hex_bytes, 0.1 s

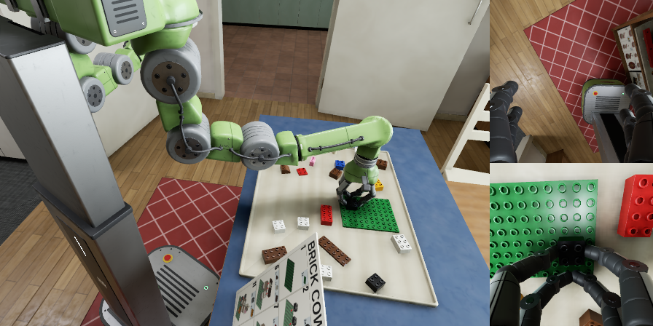R 341 686 640, 0 100 0, -99 0 13, 26, tips 18 -20 146, 18 22 146, -18 5 147, -18 -5 145. L -349 583 1235, 0 100 0, 81 0 -59, 126, tips 18 74 147, 18 -74 147, -18 -74 147, -18 74 147. Base. Camera 1580, 1 65 76, 100 -1 0

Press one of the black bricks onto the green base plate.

800800800800800800C028007E48038008178048008198088007EA805800800800800800800000800800800800800800800800800800800800800800800
